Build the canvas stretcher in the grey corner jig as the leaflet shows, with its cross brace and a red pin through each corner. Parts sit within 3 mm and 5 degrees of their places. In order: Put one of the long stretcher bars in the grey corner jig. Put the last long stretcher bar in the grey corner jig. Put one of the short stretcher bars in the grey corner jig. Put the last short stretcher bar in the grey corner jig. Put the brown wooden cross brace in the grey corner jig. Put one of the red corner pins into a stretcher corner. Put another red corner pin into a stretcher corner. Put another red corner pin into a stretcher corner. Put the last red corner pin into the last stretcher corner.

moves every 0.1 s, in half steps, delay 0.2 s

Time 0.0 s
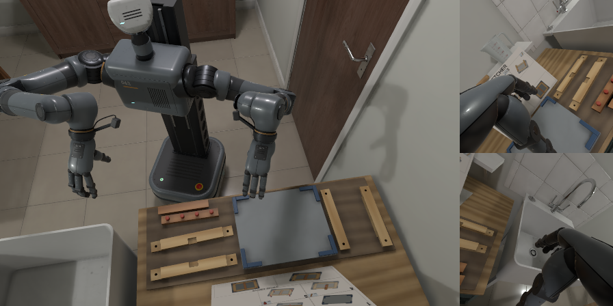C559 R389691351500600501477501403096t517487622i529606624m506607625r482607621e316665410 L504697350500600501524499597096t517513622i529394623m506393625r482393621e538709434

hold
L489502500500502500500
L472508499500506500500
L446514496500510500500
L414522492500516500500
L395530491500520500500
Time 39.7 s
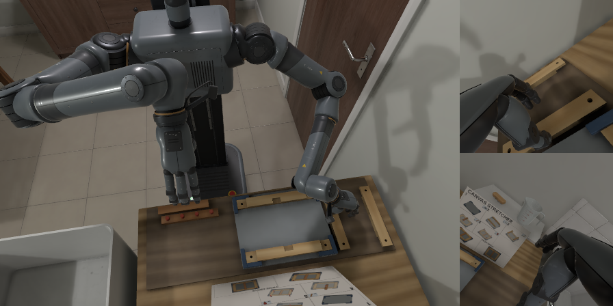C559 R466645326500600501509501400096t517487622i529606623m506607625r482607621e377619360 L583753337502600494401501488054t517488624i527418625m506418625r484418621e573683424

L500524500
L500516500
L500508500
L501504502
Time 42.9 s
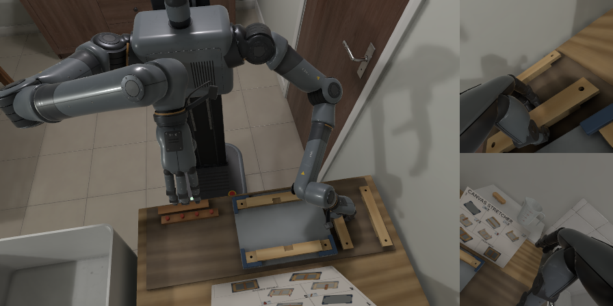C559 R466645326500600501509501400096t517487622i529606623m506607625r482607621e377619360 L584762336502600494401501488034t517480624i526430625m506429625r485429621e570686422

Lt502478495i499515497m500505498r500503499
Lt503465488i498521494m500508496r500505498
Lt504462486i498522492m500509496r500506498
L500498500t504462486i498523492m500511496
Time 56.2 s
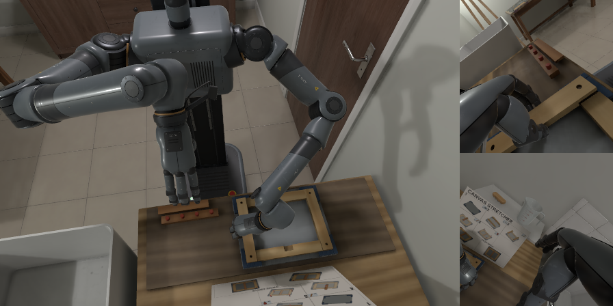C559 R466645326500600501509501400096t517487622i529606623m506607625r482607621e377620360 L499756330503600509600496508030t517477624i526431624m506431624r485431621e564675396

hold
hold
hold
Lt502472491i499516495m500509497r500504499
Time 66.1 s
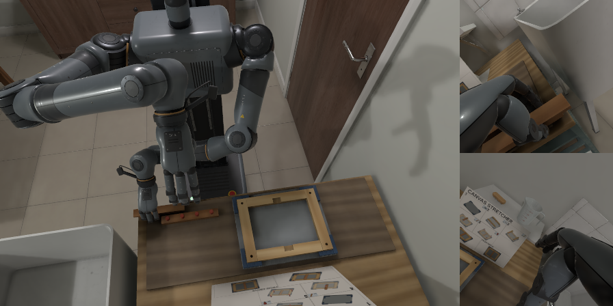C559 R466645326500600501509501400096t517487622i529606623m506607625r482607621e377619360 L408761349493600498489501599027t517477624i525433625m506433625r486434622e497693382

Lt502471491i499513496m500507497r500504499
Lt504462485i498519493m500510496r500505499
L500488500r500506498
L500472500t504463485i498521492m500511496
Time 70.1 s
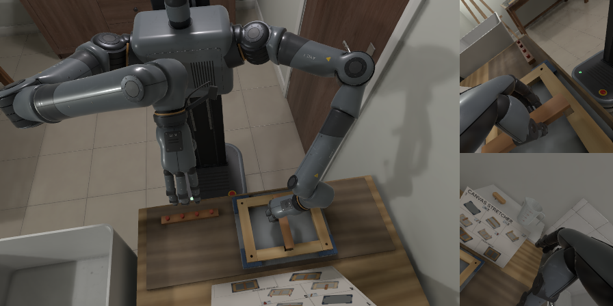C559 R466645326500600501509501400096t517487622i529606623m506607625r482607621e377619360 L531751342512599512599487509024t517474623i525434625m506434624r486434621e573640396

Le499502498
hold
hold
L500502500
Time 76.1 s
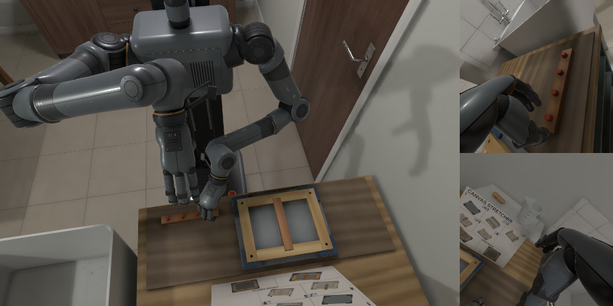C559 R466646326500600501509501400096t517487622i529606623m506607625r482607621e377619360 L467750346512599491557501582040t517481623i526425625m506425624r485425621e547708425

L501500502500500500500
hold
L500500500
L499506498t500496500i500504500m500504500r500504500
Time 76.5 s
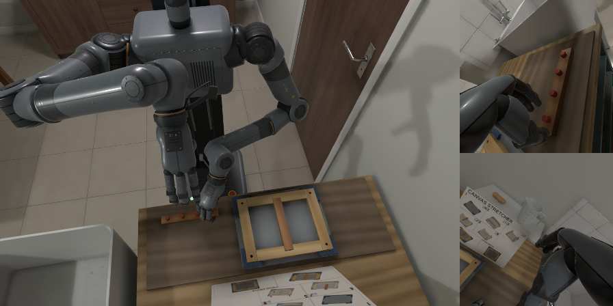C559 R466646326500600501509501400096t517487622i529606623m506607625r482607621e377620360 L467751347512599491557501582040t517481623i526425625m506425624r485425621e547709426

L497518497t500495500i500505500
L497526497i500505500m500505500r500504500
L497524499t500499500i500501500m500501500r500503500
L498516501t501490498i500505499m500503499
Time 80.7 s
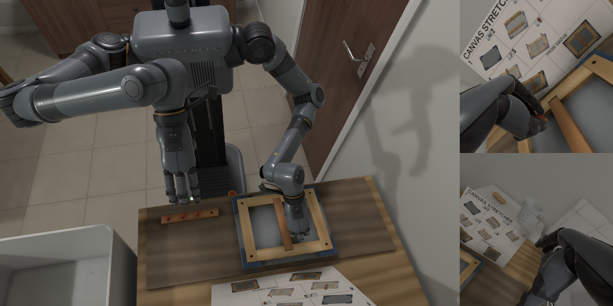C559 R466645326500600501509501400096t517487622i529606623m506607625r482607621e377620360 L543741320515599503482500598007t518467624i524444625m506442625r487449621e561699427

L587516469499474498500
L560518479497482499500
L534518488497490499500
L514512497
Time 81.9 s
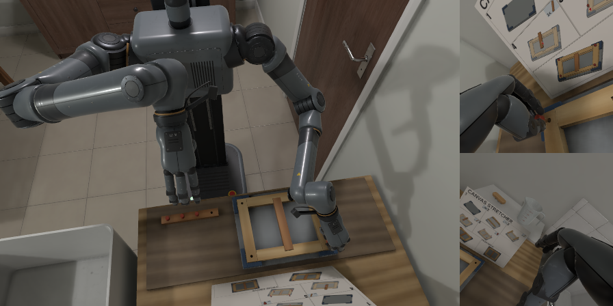C559 R466645326500600501509501400096t517487622i529606623m506607625r482607621e377620360 L566747311518598508459500591007t516467623i524444625m506442625r487449621e559698419

L500512500
L501516502
L501512502
L498506501
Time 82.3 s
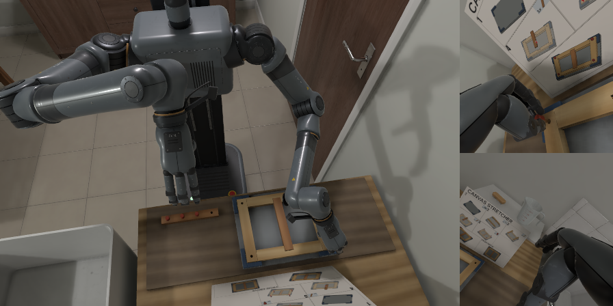C559 R466646326500600501509501400096t517487622i529606623m506607625r482607621e377620360 L566749311524596511459500591007t516467623i524444625m506442625r487449621e558698417

Lt501496499i500500501m500503498
hold
hold
L500492500
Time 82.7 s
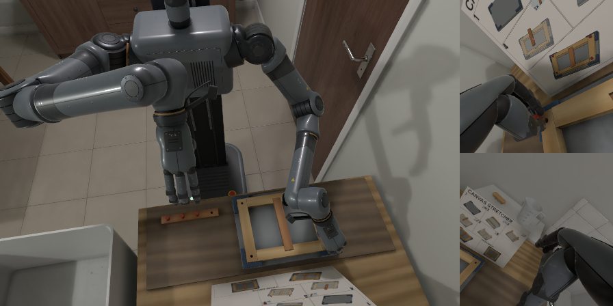C559 R466646326500600501509501400096t517487622i529606623m506607625r482607621e377620360 L566750311524596511459500591007t517467623i524445625m506442625r487449621e558699418

L500482500
L500484500
hold
hold
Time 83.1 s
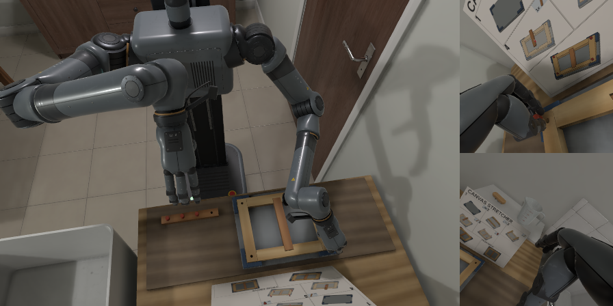C559 R466646326500600501509501400096t517487622i529606623m506607625r482607621e377620360 L566747311524596511459500591007t517467623i524445625m506442624r487449621e558698418

L504500501497500522500e511492507
L506502500495500540500
L506502500495500529500
L503508501i500501499m500502500
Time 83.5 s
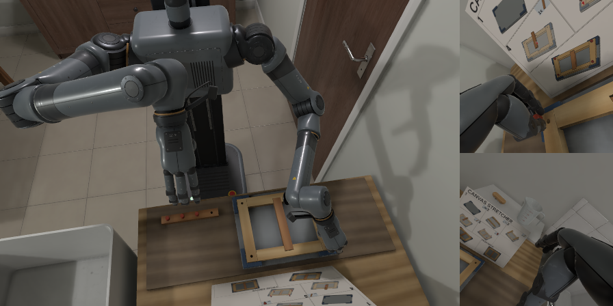C559 R466646326500600501509501400096t517487622i529606623m506607625r482607621e377619360 L566747311514599510459496591007t517467623i524445625m506442624r487449621e560697419

L500512500501500502500
L498516501
hold
hold
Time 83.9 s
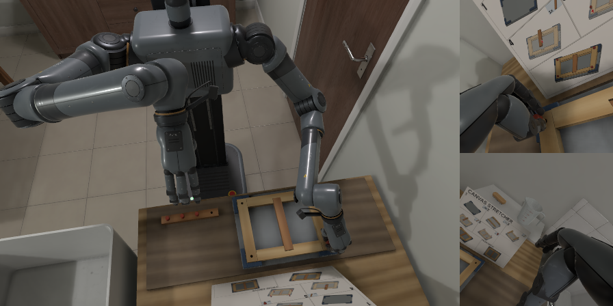C559 R466646326500600501509501400096t517487622i529606623m506607625r482607621e377619360 L566750311505599509460493591007t517467623i524445625m506442625r487449621e559698419

L500500500
hold
Lt499496499
L500502500t499495498i500502499m500503498
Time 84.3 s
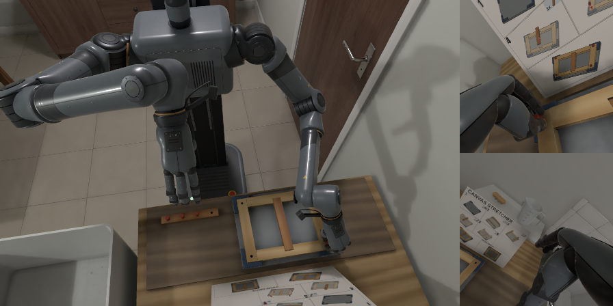C559 R466645326500600501509501400096t517487622i529606623m506607625r482607621e377619360 L566751311505599509460493591007t517467623i524445625m506442625r487449621e559698419

L500504500t500494498
L500508500
L500508500
L500506500m500504499
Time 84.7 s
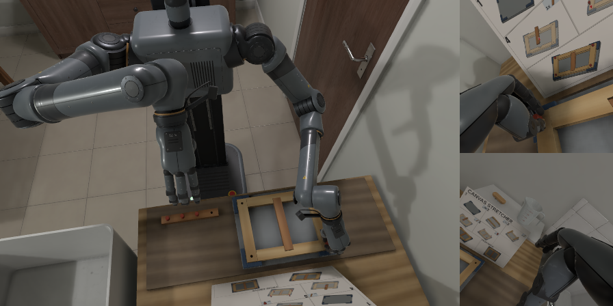C559 R466646326500600501509501400096t517487622i529606623m506607625r482607621e377619360 L566751311505599509460493591006t517466623i524445624m506442625r487449621e559698419

hold
hold
Lt500496499m500503499
L500498500t500499500i500501500m500501500
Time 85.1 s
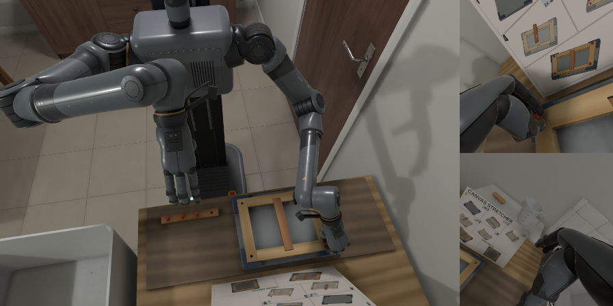C559 R466646326500600501509501400096t517487622i529606623m506607625r482607621e377619360 L566752311505599509460494591006t517466623i524445624m506442625r487449621e559698419

Lt500501500i500499500m500499500r500499500
Lt500501500i500498500m500499500r500498500
Lt500502500i500498500m500498500r500497500
L500498500t500502500i500497500m500497500r500497500
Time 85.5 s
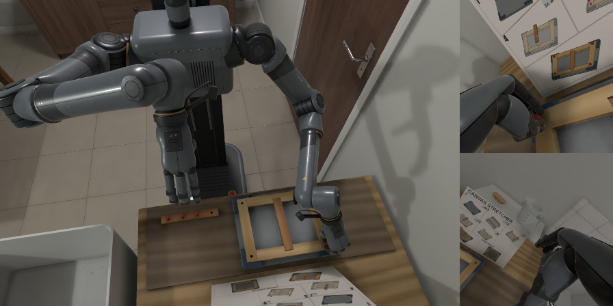C559 R466646326500600501509501400096t517487622i529606623m506607625r482607621e377619360 L566752311505599509460493591008t517467623i524445624m506441625r487449621e559698419

L500490500t500505500i501493500m500493499r499493500
L500480500t500511500i501486500m500489499r498483500
L501482502i501487500r499486500
L501486502t500505500m500494500r499490500
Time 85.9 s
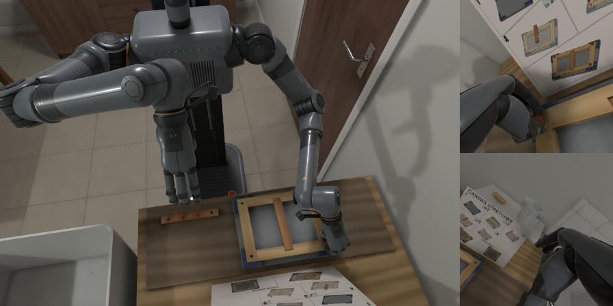C559 R466646326500600501509501400096t517487622i529606623m506607625r482607621e377619360 L566751311505599509460494591018t517471623i525439624m506435625r486443621e559698419

L499478503496500489500t500502500r499494500
L498468505493500479500
L498478505495500485500
L499492503
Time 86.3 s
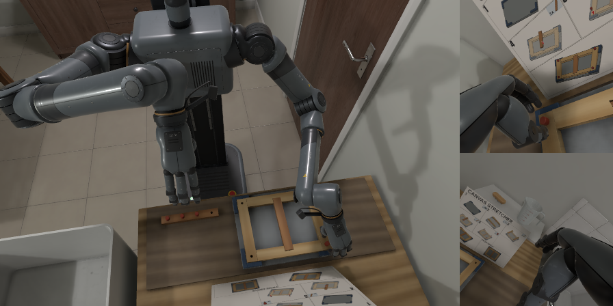C559 R466646326500600501509501400096t517487622i529606623m506607625r482607621e377619360 L566746311510599507460498591035t516479623i526428624m506427624r485428621e560697421

hold
hold
R499508503500498500500t500502501i500498501m500497500r500497500
R496520508501494502500t500508502i499492501m500492500r501492500
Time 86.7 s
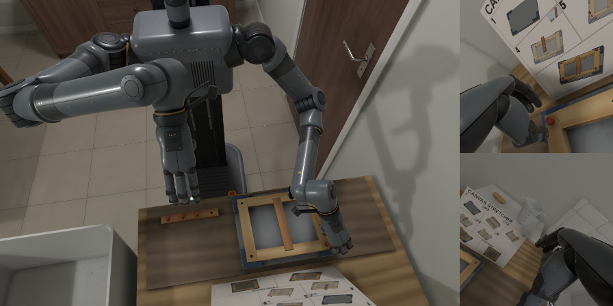C559 R466646326500600501509501400096t517487622i529606623m506607625r482607621e377619360 L566744312515599506459501591035t516479623i526428624m506427624r485427621e560697421

R493536511499488503500t500511501i499489501m500488500r501488500
R492552513499484503500t500511501i499488500m500488500r501489500
R491564516499482504500t500511500i499489500m500488500r501488500
R489568517499482504500t500511500i499488500m500488500r501488500
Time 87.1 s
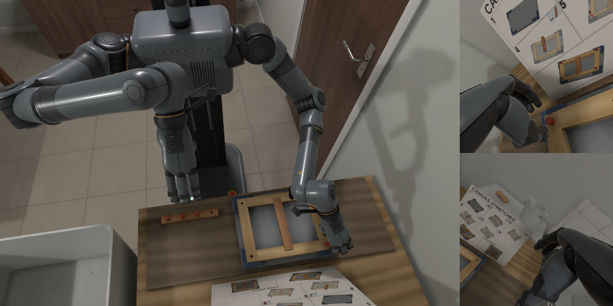C559 R465651328499600500515500401083t517497624i528596625m506597625r483596621e374623360 L567744312515599506459501591035t516479623i526428624m506427624r485427621e560697421

R489572517499482504500t500511500i499488500m500488500r501488500
R489574517499482504500t500511500i499488500m500488500r501488500
R491580518499482504500t500510500i499488500m500488500r501488500
R491584518497482503500t500509500i500495500m500489500r501490500
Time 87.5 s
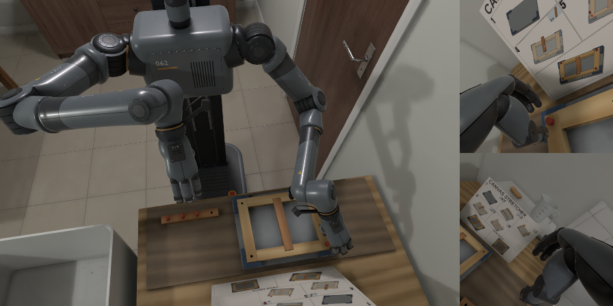C559 R463666331495600499529500404054t517510624i527580625m506581625r484581621e368629361 L566744311514599506459501591035t516479623i526428624m506427624r485427621e560697421

R490588519497482503500t500509500i499494500m500495500
R490592519499482504500t500501500
R489596517499482504500t501513497i499489498m500495499
R489600517497482503500t500503500i500499500m500498500
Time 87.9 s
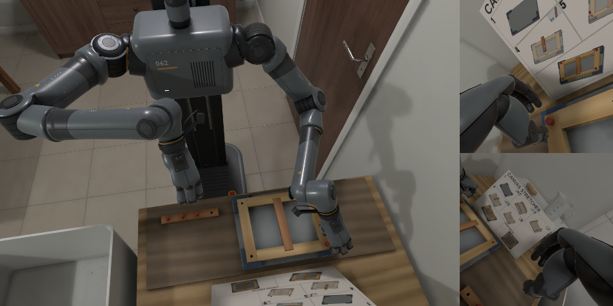C559 R461685335493600497541500409032t517522624i526570625m506570625r485570621e364637363 L566744311514599506459501591035t516479623i526428624m506427624r485427621e560697421

R490604519497482503500t500508498i500497499m500497499
R491606518497482503500t499497501i500504501m500501500
R491610518497482503500
R490614519499482503500
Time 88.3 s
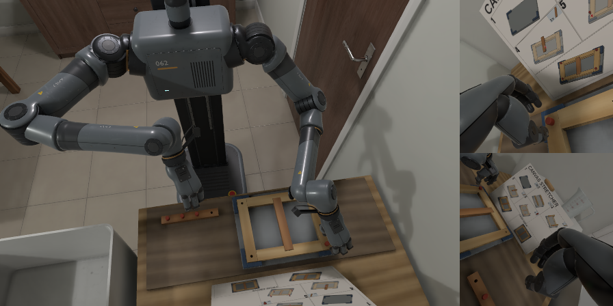C559 R458707339490599494553500415021t517529622i525565624m506567624r485569621e361646364 L566744312514599506459501591035t516479623i526428624m506427624r485427621e560697421

R489616517499482503500i500501500
R491616516497484503500
R494608513496488501500
R496596508498494501500
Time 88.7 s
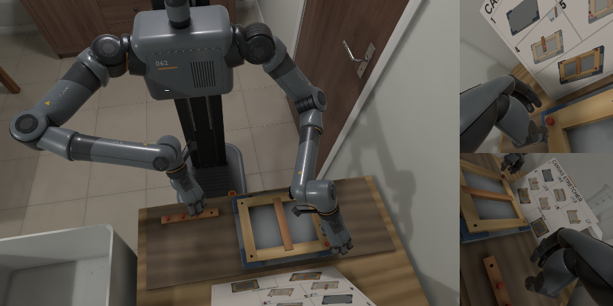C559 R456731342489599491564500423027t517525624i525568625m506568624r485569621e361657366 L566744312515599506459501591035t516479623i526428624m506427624r485427621e560697421

R499568503
R500542500
R498518501
hold
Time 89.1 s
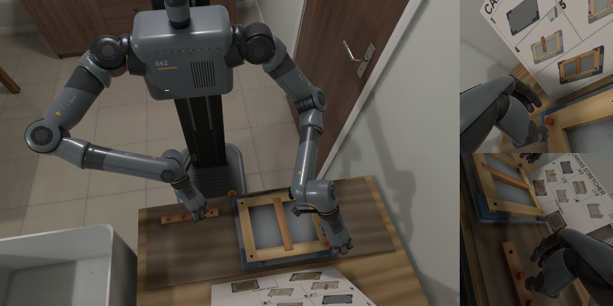C559 R456749343488599490567500426027t517525624i525568625m506568624r485569621e363665367 L566744311515599506459501591035t516479623i526428624m506427624r485427621e560697421

R500498500
hold
hold
R500500500
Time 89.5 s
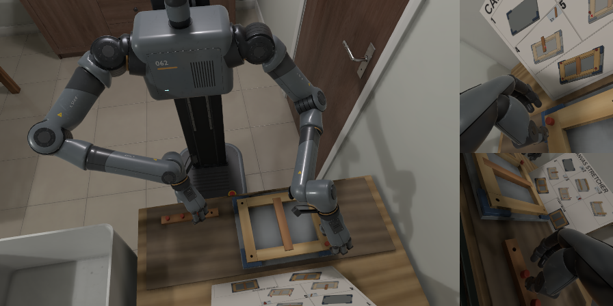C559 R455751343489599490567500426027t517525624i525568625m506568624r485569621e363665367 L566744312515599506459501591035t516479623i526428624m506427624r485427621e560697421

R500508500
R499522503499500498500
R497528503
R498524501
R500514500
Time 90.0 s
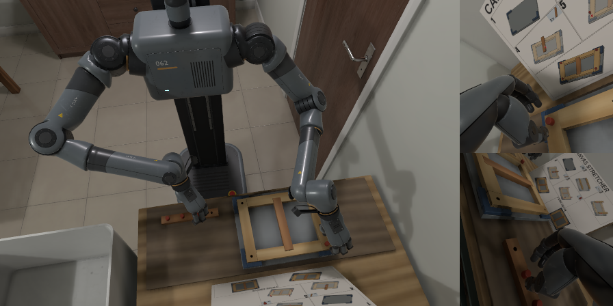C559 R455754344489599489567499426027t517525624i525568625m506568624r485569621e363667368 L566744312515599506459501591035t516479623i526428624m506427624r485427621e560697421

R501506502
hold
hold
hold
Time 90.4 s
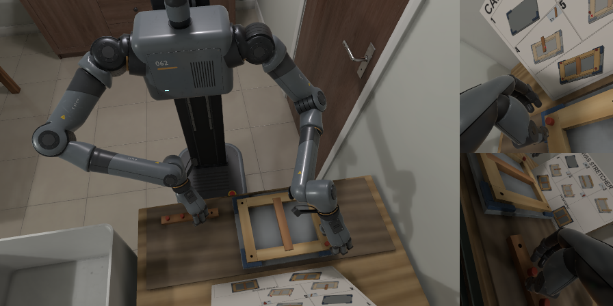C559 R455756344489599489567499426027t517525624i525568625m506568624r485569621e363669368 L566744311515599506459501591035t516479623i526428624m506427624r485427621e560697421

Rt500506500i500495500m500496500r500495500
hold
Ri499494500m500496500r501494500
Rt500505500i499494500m500496500r501494500
Rt500504500i499494500m500496500r501494500
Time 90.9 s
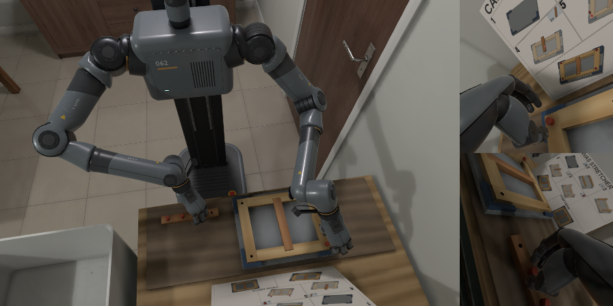C559 R455756344489599489567499426018t517530624i525564625m506565624r486565621e363669368 L566744312515599506459501591035t516479623i526428624m506427624r485427621e560697421

Rt500504500i499494500m500496500r501494500
Rt500505500i499494500m500496500r501494500
Rt500500499i500499499m500496500r501494500
Rt500500499m500495500
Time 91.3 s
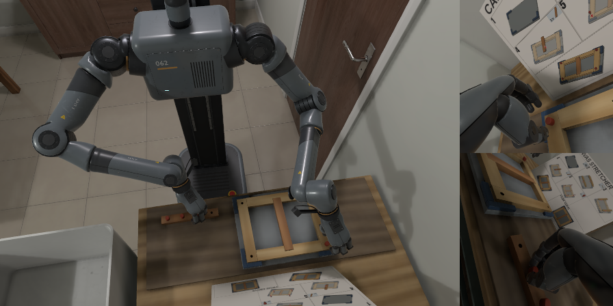C559 R455756344490599489567499426009t516533624i524558625m506560624r487557621e363669368 L566744312515599506459501591035t516479623i526428624m506427624r485427621e560697421

Rt501506499i500495499m500500499r500497499
Rt501508499m500501500
R500498500r500499500
R500492500m500499499
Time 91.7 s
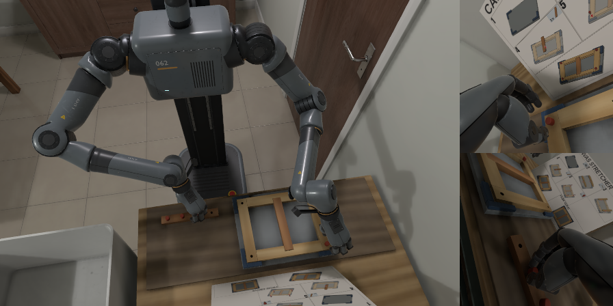C559 R455756344489599489567499426007t516533624i524556625m506558625r487552621e363669368 L566744311515599506459501591035t516479623i526428624m506427624r485427621e560697421

R500482500
R500470500
R498458501
R504456494
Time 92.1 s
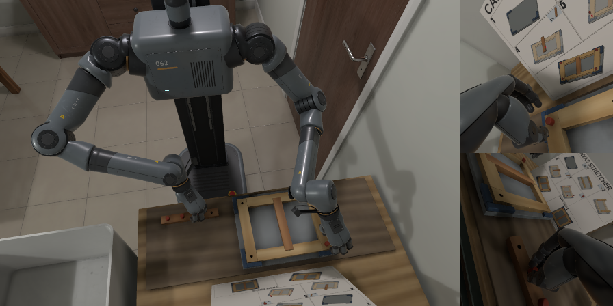C559 R455754344490599489567499426007t516534624i524556626m506559624r487551621e363666368 L566744311515599506459501591035t516479623i526428624m506427624r485427621e560697421

R518460485
R538468470
R561472451
R575474437500502500500e565506467
